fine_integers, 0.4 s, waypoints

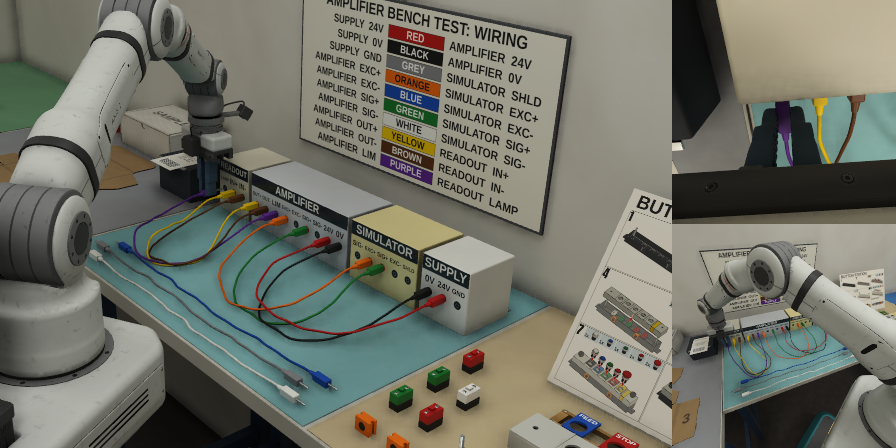R 741 137 58, 0 0 -100, -47 -89 0, 11. Base. Camera -719 -658 700, 86 31 -40, 35 -94 4
74125,13679,5817,30465,-7519,6,1079,0,0,0

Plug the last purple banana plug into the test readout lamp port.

75225,13024,5817,30457,-7667,-89,0,-69,0,-8
